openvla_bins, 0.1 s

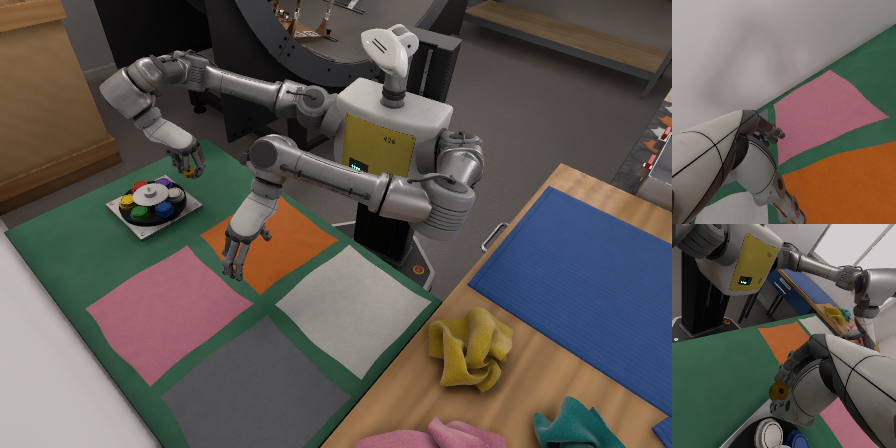R -381 -140 1043, -5 70 71, 95 25 -18, 24, tips 15 27 134, 25 66 135, 7 67 135, -11 46 60. L -195 62 886, -5 70 72, 50 -60 62, 104, tips 9 10 133, 25 -112 135, 7 -113 135, -11 -113 131. Base. Camera 1593, 6 -70 -71

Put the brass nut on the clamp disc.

118 130 125 128 128 127 21 128 128 128 128 128 128 128 128 128 128 128 128 128 128 128 128 128 128 255 128 128 128 128 128 128 128 128 128 128 128 128 128 128 128
